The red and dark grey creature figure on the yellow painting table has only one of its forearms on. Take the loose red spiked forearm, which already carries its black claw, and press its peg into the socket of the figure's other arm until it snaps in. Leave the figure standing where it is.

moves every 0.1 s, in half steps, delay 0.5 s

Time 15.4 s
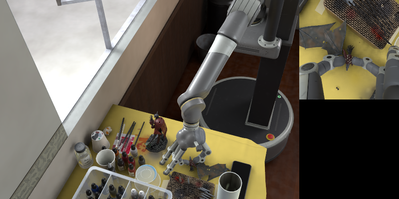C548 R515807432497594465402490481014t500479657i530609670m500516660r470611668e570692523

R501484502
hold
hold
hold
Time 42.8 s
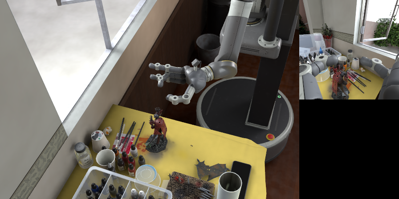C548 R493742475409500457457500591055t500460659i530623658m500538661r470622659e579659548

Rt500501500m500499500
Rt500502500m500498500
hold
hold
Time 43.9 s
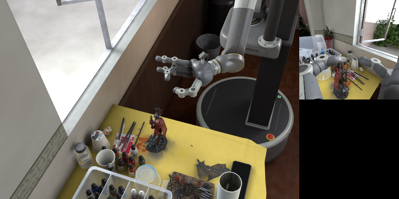C548 R499738478409500458458500591049t500463659i530625657m500535661r470624657e582654554

done
